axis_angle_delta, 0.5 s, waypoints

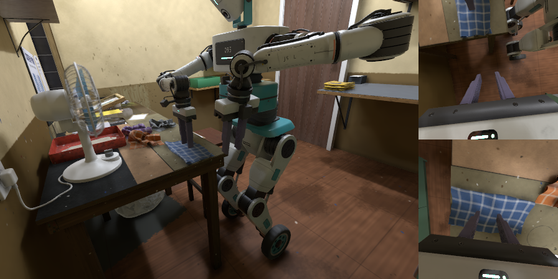R 381 -7 790, 0 0 -100, 2 -100 0, 50. L 352 277 861, 0 -21 -98, -100 0 0, 40. Base. Camera 714 744 1134, -47 -79 -38, -84 53 -6

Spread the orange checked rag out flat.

right position: 0.0 -0.4 -0.9; rotation: 0.00 0.00 -1.00 1.5
left position: 0.0 0.0 0.0
base: 0.0 0.0 0.0
